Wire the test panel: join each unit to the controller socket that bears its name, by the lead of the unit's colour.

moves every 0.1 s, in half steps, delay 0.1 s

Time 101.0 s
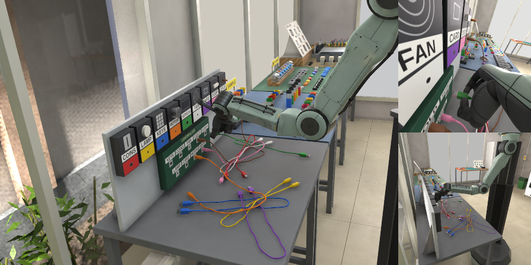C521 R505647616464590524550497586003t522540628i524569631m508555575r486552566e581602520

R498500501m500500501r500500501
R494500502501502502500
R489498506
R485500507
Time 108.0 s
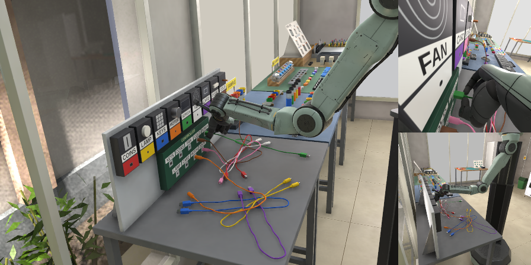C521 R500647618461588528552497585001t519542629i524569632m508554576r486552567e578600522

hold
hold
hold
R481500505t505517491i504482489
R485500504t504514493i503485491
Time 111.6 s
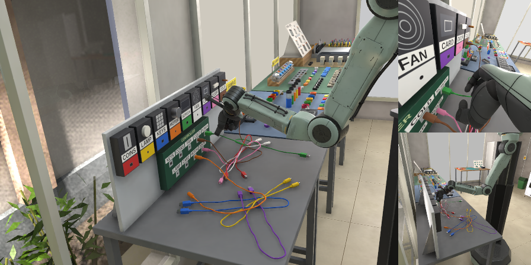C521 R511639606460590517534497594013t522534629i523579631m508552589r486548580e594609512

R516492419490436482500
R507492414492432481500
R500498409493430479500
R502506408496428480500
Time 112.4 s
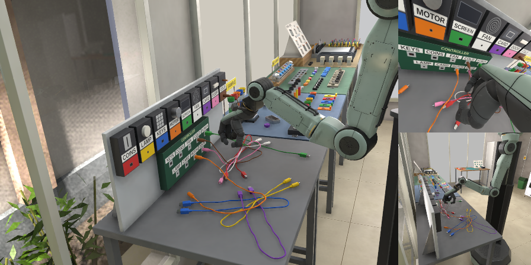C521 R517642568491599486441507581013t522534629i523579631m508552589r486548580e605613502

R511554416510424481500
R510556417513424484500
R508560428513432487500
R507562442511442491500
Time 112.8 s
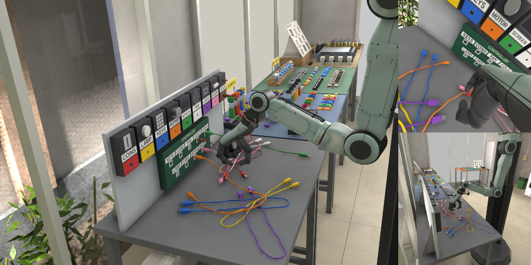C521 R521654549513599498406513531013t522534629i523579631m508552589r486548580e612614495

R502552462508458494500
R502536480503478497500
R502518493500492500500
R502508499
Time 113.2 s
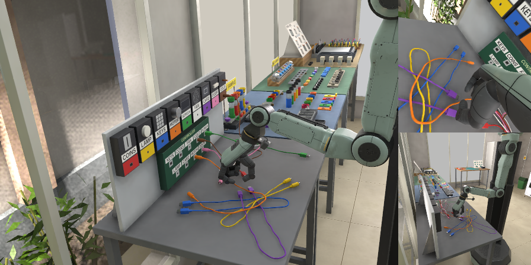C521 R522664542516598508401516506013t522534629i523579631m508552589r486548580e614614494

hold
hold
hold
R499500498497500503500
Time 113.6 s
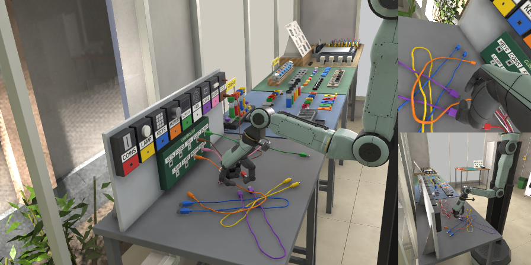C521 R522665542516598507401516506013t522534629i523579631m508552589r486548580e614614494

R499502493490500503500
R500504487483500504500
R497506484477500506500
R499510483475500508500
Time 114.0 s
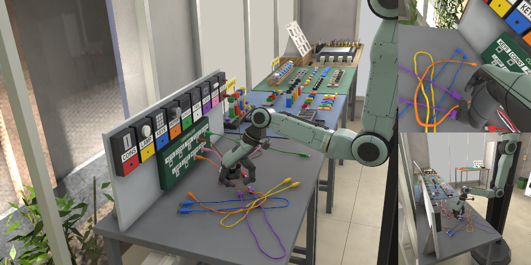C521 R521665539513599498401513505013t522534629i523579631m508552589r486548580e614614494

R499514486477500506500
R500522490484500503500
R499526493491500502500
R499524496
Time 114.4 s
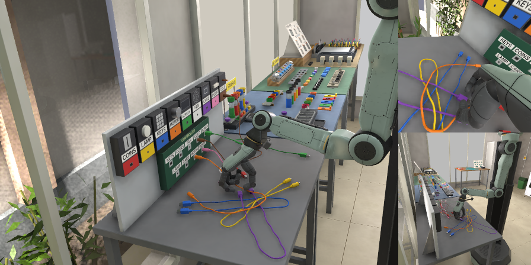C521 R521670536510598483401510503013t522534629i523579631m508552589r486548580e612614496

R502520499
R500514500
R500508500
hold
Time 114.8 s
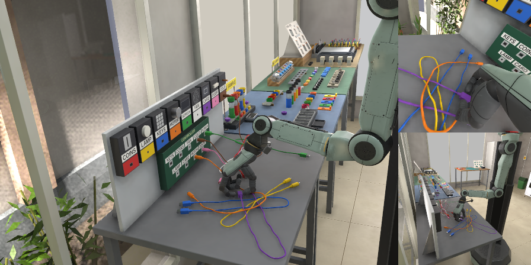C521 R521673535509598482401510503012t522534629i523579631m508552589r486548580e613614495

R500502500
hold
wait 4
Rt500504500i501496500
Rt500505500i501495500
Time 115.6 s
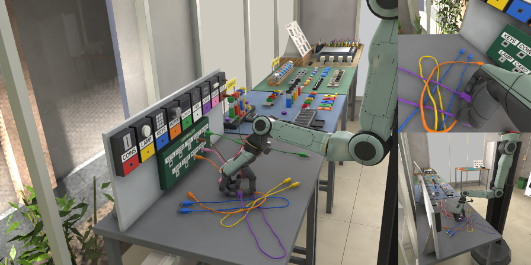C521 R521673535510598483401510503012t523534629i523579631m508552589r486548580e612614495

Ri501495500
Ri500495500
Ri500495500
Rt499502500i500495500
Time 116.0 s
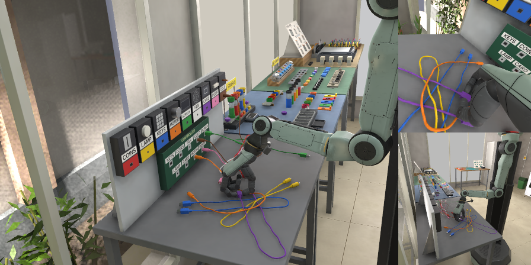C521 R521673535509598483401510503005t523538629i524573631m508552589r486548580e613614495

Rt500503498i501495498r500500499
Rt501511495i502488494m500500497r500500497
Rt502518491i504482490m500500496r500500496
Rt502518491i504482489m500500496r500500496
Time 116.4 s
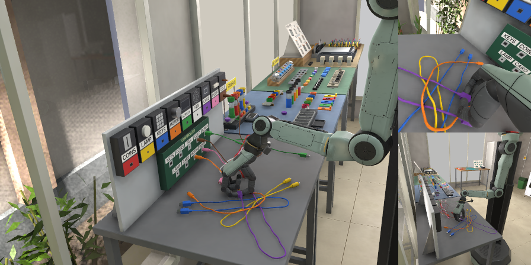C521 R521673535509598483401510503002t523540628i524570631m508552588r486548578e613614495

Rm500500496r500500497
Rt502518491i504482489m500500496r500500497
Rm500500496r500501497
Ri504481489m500500496r500501497
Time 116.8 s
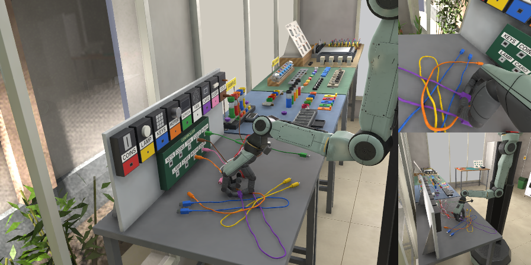C521 R521673536509598483401510503002t523540628i524570631m508552582r487549573e613614495

Rm500500496r500501497
R500496500
R500490500t502519491i504481488m500501498r500501497
R500478500500496500500
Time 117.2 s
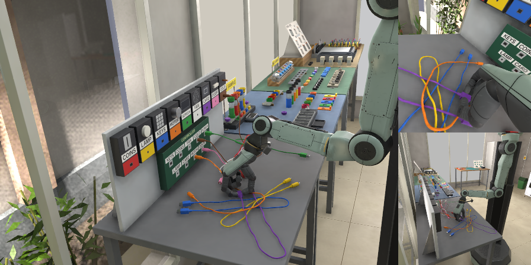C521 R521673536509598483401510503002t522540628i524569632m508553577r486550570e613614495

R498462501500494500500
R485450507498480501500m500501499r500501499
R469444513498462504500
R452452521498448504500
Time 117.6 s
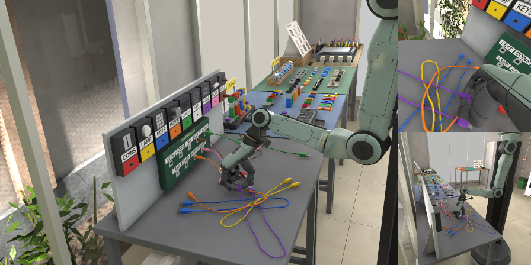C521 R519664536510598484401509491002t523540628i525570632m508554576r486551567e607613500

R441468525497442505500
R438482525497440505500
R450500521497446505500
R460516515497452505500
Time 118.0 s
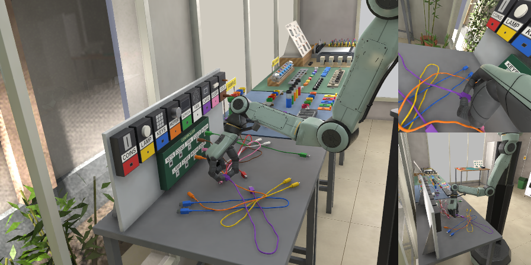C521 R506658542513598488414505449003t523540629i525570632m508554576r486551567e587606516

R466526512497456505500
R475536510498462504500
R485548507497470503500
R493548504498480501500
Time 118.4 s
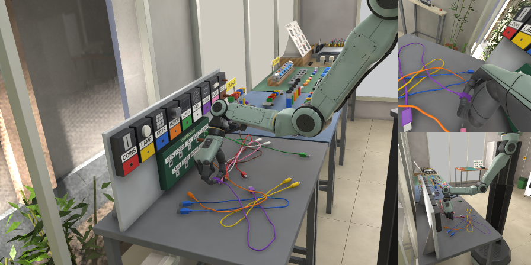C521 R500665544514598489434501425003t523540629i525570632m508554576r486551567e574598525

R497538500500490503500
R502526499
R500514500
R498506501
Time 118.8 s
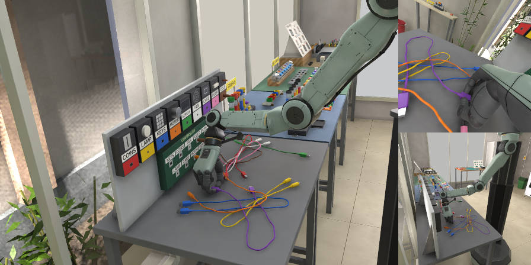C521 R499672545514598489440499420003t523540629i525570632m508554576r486551567e572595527

hold
hold
R502500499
Rt502518491i503481488
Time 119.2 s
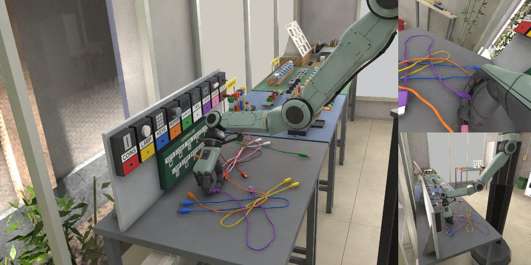C521 R499673545513599489440500420003t523540629i525570632m508554576r486551567e571595527

Rt501509496i502491495
Rt500499500i499500500
Ri499501500
Rt500499500i499501500
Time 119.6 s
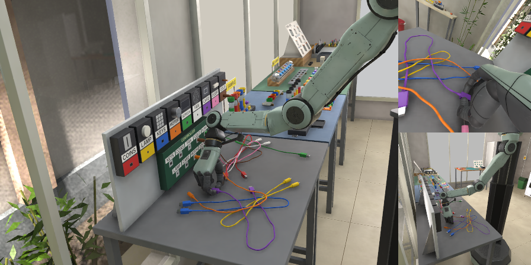C521 R499673545513599489439500420003t523540629i525570632m508554576r486551567e572595527

Rt500499500
Rt500498500i500501500
Rt500495500i500506499m500500501r500499501
Rt500493500i499509498m500499506r500498506
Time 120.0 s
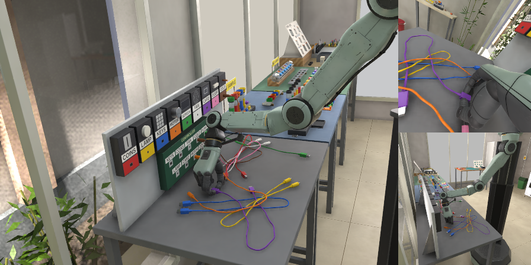C521 R499673545513599489439500420007t523537629i524572632m508554576r486551567e572595527

Rt500496500i499506499m500498509
Rt500499500m500498509r500499507
Rt500502500m500500507r500499506
Ri500499500r500499505
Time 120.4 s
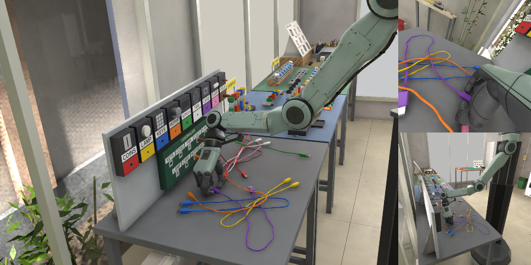C521 R499673545513599489439500420014t523532629i524579631m508552585r486549574e571595527

R500494500r500500503
R500488500m500500501r500500502
R495478504
R485468510
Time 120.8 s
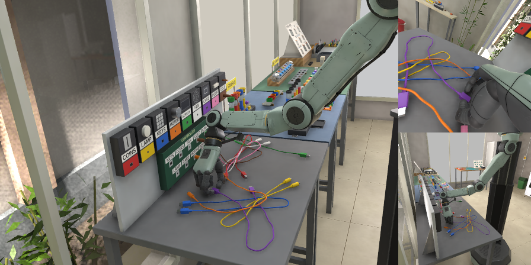C521 R499672545513599489440500420012t523534629i524578631m508553589r487548579e572595527

R480470514
R481480515
R488490510
R494494505
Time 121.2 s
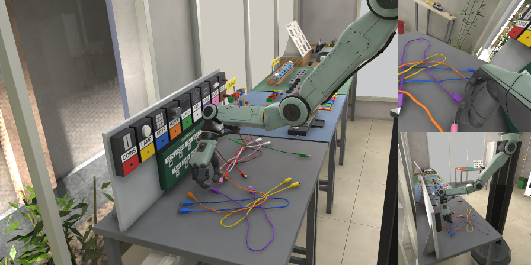C521 R496666547513599489440500420012t523534629i524578631m508553589r487548580e569593529

hold
hold
R500500500500502500500
R500500500499510498500
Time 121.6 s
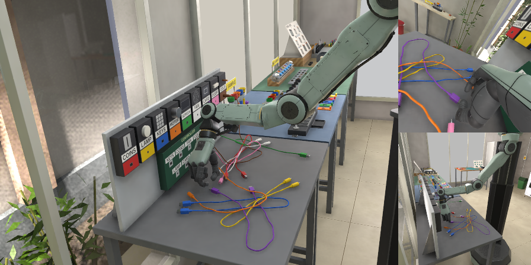C521 R495666548513599489440500420012t523534629i524578631m508553589r487548580e568592530

R503498497499524498500
R507496496497544497500
R511494494496560495500
R511492494495568497500
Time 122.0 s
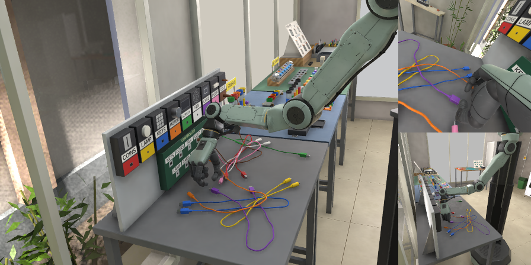C521 R496665547512598484421500438012t523534629i524578631m508553589r487548580e578600524

R512494493493572498500
R512494493493574498500
R511494491493574498500
R511494491493572501500
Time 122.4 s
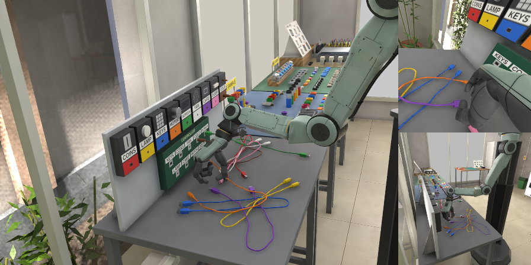C521 R498663546504597476402500482012t523534629i524578631m508553589r487548580e590607515

R511496491494570502500
R511496491494564502500
R511498491494560502500
R508500491496556501500
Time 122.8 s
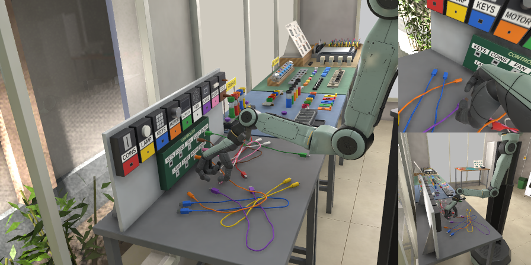C521 R500662544487595472409500540012t523534629i524578631m508553589r487548580e607613499

R508500491497552503500
R508500494498550504500
R508502494497548503500
R506504492495546504500
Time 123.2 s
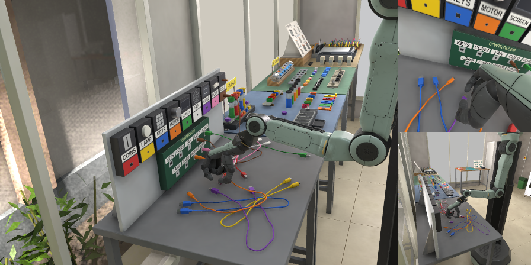C521 R501661542475594477432499573012t523534629i524578631m508553589r487548580e614614493

R506506492498546504500
R506504492498546504500
R505504493498544504500
R505506493498546504500
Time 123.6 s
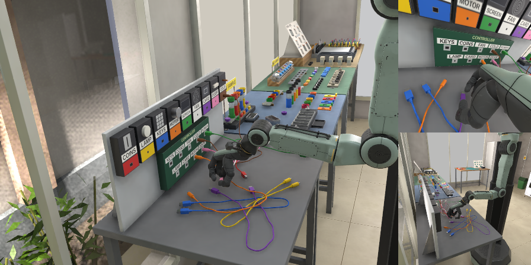C521 R502662541466593485457500590012t523534629i524578631m508553589r487548580e617614491

R506506492498548504500
R506506492498548504500
R506506492499552506500
R505506491501556504500
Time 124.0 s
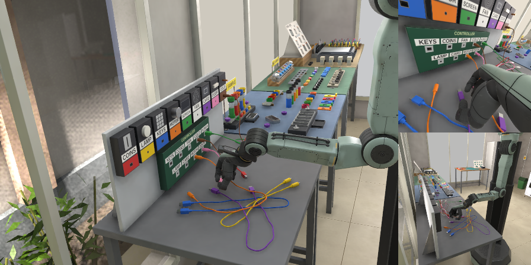C521 R503664540459591499497500600012t523534629i524578631m508553589r487548580e615614492

R505506491501560504500
R505508491501564504500
R505510491501568504500
R504508489501568504500
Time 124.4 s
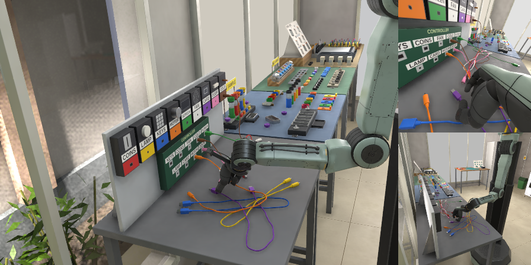C521 R505665539459589520543499590012t523534629i524578631m508553589r487548580e602613492

R504506492503554503500
R502506496501538502500
R502504499500522500500
hold
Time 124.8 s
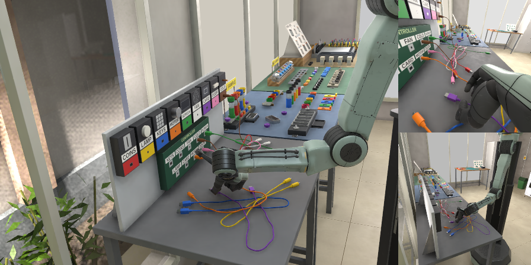C521 R506666538466587535571500570012t523534629i524578631m508553589r487548580e592611492

hold
hold
hold
R494502505
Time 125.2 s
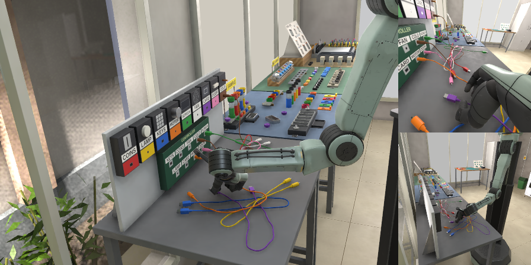C521 R506666538467587536574500568012t523534629i524578631m508553589r487548580e590610492

R487504513
R479508522497498500500
R475512526
R481518521
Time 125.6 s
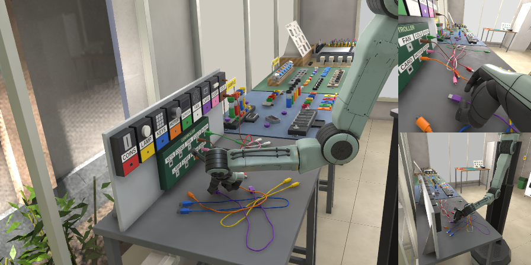C521 R502667542467588535573500568012t523534629i524578631m508553589r487548580e587609492

R489526512
R495524504
R500520500
R500514500
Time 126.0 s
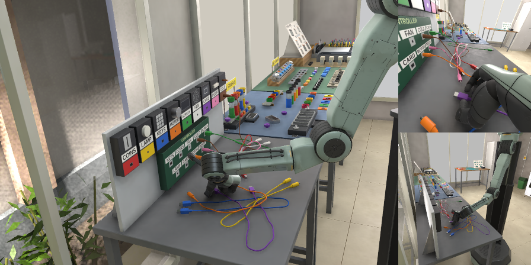C521 R500673544467588535573500568012t523534629i524578631m508553589r487548580e583608494

R500508500
hold
hold
Rt499503500i500496500
Rt499504500i500495500
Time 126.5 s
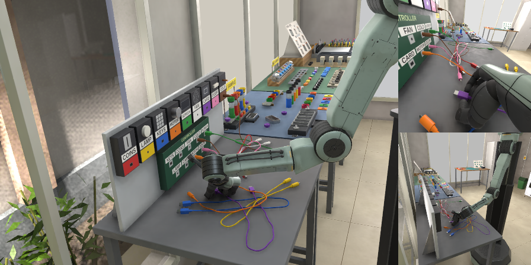C521 R500674544467588535573500568011t523535629i524577631m508553589r487548580e583608494

Ri500495500
Rt500503500i501495500
Ri501495500
Rt500502500i501495500
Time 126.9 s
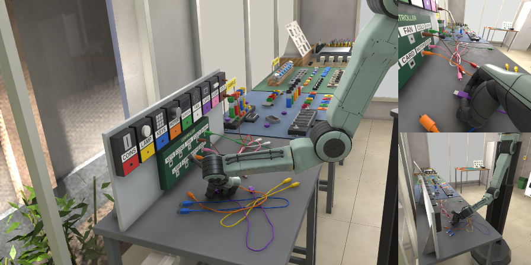C521 R500674544467588535573501568004t523538628i524571631m508553589r487548580e583608494

Rt500501499i500497498
Rt500508496i501492495m500500497r500500497
Rt501515493i502486491m500500496r500500496
Rt501518492i503483491m500500496
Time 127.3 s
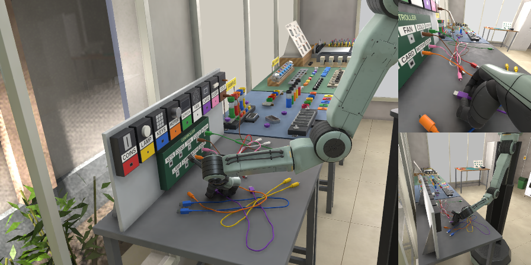C521 R500674544467588535573500568003t523539627i524569630m508553586r487548577e583608494

R500502500m500500496r500500497
Rt502517492m500500496r500500497
Rm500500496r500500497
Rm500500496r500501497
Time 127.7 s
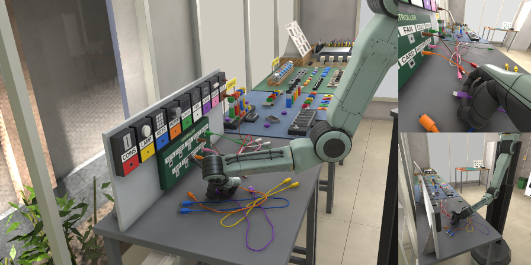C521 R500674544467588535573500568002t523540628i528569631m508553581r487548573e583608494

Rm500500496r500501497
R501498502
R501494502m500501497r500501497
R500480500t502515493i499485491
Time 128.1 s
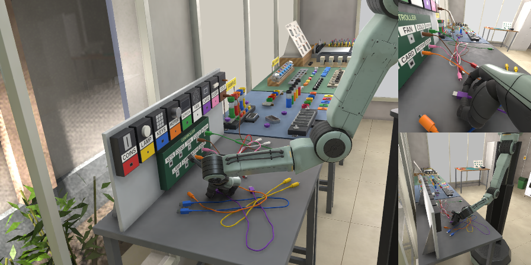C521 R500674544467588535573500568002t523540628i528569631m508553577r487550570e583608494

R500464500t501511495i498489493m500501498r500501497
R497448505500496500500t501507497i498492495r500501498
R494432515502494499500r500502499
R490422529500490497500i501492496
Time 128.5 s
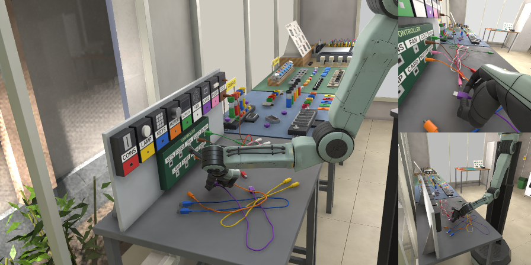C521 R500662545466588534571500570003t522539628i525569631m508554575r486551567e585609494

R485420548500486497500t501508497i501491495
R479442566500484497500t501510496i501489494
R474476576500482497500t501509496i501490495
R470514574502482499500t501510495i502489494
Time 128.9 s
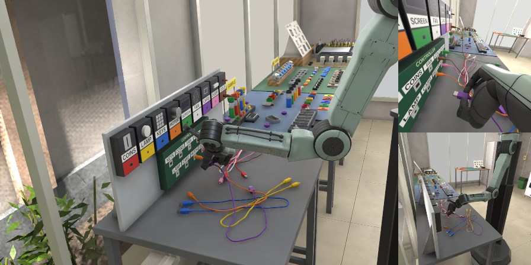C521 R496650557465589530564499577003t522539628i524569631m508554575r486552567e584608497

R468548568502484499500t501512495i502488493
R468556555502488499500t501514494i503486492m500500501
R469544538502492499500t502516493i504484491
R472528523t502517491i504483489
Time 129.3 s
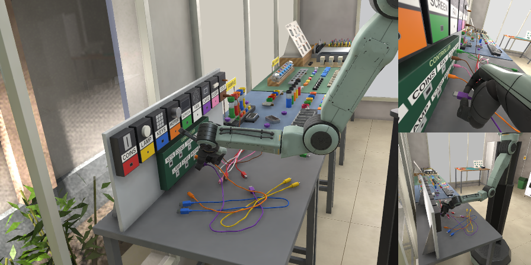C521 R488660571464589526554497584003t522539628i524569631m508554576r486552567e577605503

R479514512501498502500
R488506505
Rt502516492i504484490
Rt501511495i502488493m500500499
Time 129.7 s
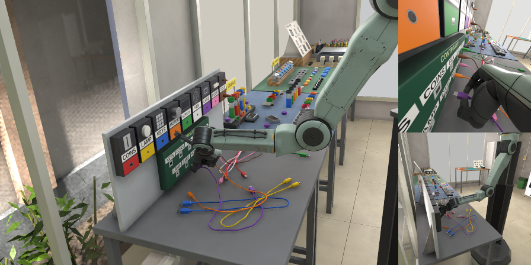C521 R485662573463589527554497584003t522539628i524569631m508554576r486552567e574603505

Rt501507497i502492495r500500499
hold
R498500501r500499500
R495500504500498500500t500508497
R492500506
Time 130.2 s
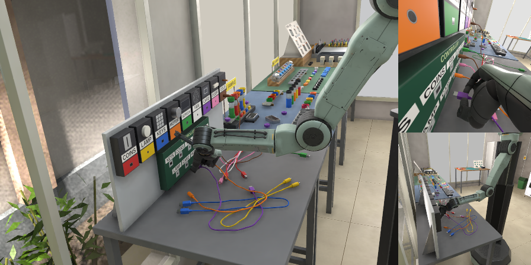C521 R485662573463589527553497584003t522539628i525569631m508554575r486552566e574603505

R491500508499498498500
R488500507
R487500506
R488500505
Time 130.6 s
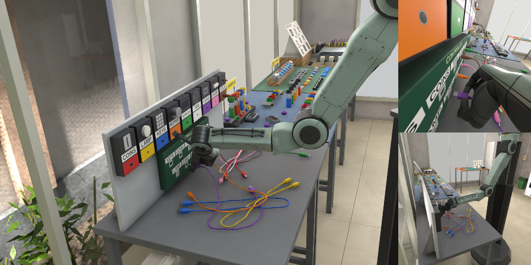C521 R482662575463589526552497585003t521539628i525569631m508554575r486551567e571601506

R491500505
R494500502
R496498501
R496498501
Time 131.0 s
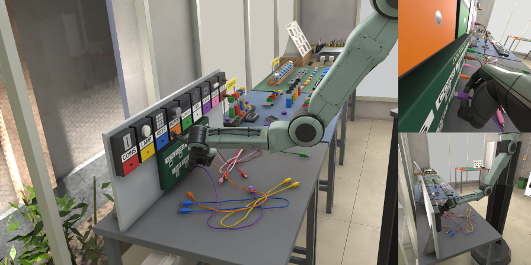C521 R481662576463589526552497585003t521539628i525569631m508554575r486551567e570601507

hold
Rt501509496i502490495m500500501r500500501
Rt501511495i502488493
Rt502513494i502487492
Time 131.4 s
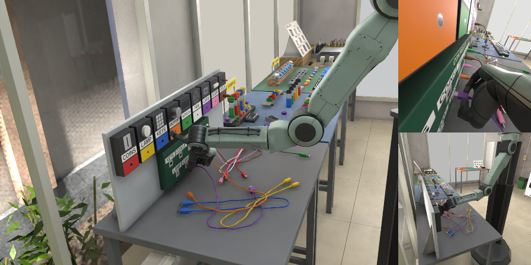C521 R480662576463589526552497585003t521540628i525569631m508554575r486551567e570600507

Rt502514493i502485491
Rt502516492i503483490
Rt503520490i504480487
R497502503t505528484i506473480
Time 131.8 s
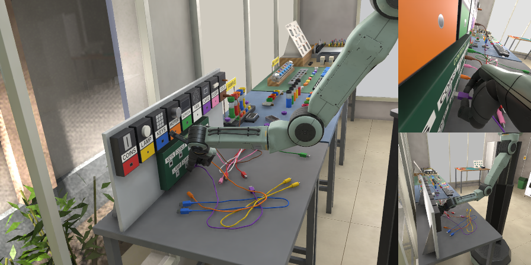C521 R480662576463589526552497585003t520540628i525569631m508554576r486551568e570600507

R494502502500498503500t505529483i505472479
R490500503t506530482i506471478
R484502503503500503500i506470478
R481502502
